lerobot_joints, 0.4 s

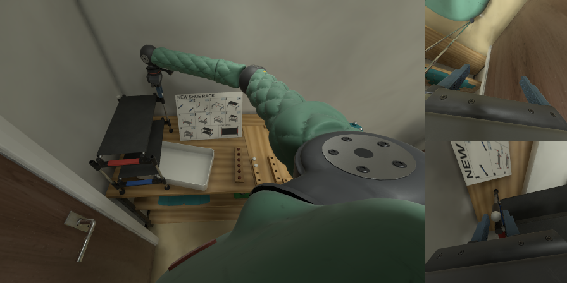R joints 70 39 -69 74 73 -93 -26, 937 -319 1112, 0 0 -100, -85 53 0, 31. L joints -57 34 -15 121 -18 -34 38, 155 299 697, 49 -6 -87, 21 98 5, 110. Torso joints 900. Base. Head -38 50. Camera 118 -48 1655, 50 -40 -77, -62 -79 0
{"right_j1.pos": 69.8, "right_j2.pos": 38.8, "right_j3.pos": -69.1, "right_j4.pos": 74.4, "right_j5.pos": 72.6, "right_j6.pos": -93.1, "right_j7.pos": -25.9, "right_grip.pos": 28, "left_j1.pos": -56.8, "left_j2.pos": 33.7, "left_j3.pos": -15.1, "left_j4.pos": 121.3, "left_j5.pos": -18.4, "left_j6.pos": -33.8, "left_j7.pos": 37.6, "left_grip.pos": 100, "t1.pos": 899.9, "forward.pos": 0.0, "left.pos": 0.0, "turn_left.pos": 0.0, "pan.pos": -38.2, "tilt.pos": 49.8}

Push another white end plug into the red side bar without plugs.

{"right_j1.pos": 70.9, "right_j2.pos": 39.6, "right_j3.pos": -68.3, "right_j4.pos": 76.0, "right_j5.pos": 73.3, "right_j6.pos": -95.1, "right_j7.pos": -25.3, "right_grip.pos": 28, "left_j1.pos": -56.8, "left_j2.pos": 33.7, "left_j3.pos": -15.1, "left_j4.pos": 121.3, "left_j5.pos": -18.4, "left_j6.pos": -33.8, "left_j7.pos": 37.6, "left_grip.pos": 100, "t1.pos": 899.9, "forward.pos": 0.0, "left.pos": -0.1, "turn_left.pos": 0.0, "pan.pos": -38.1, "tilt.pos": 49.8}
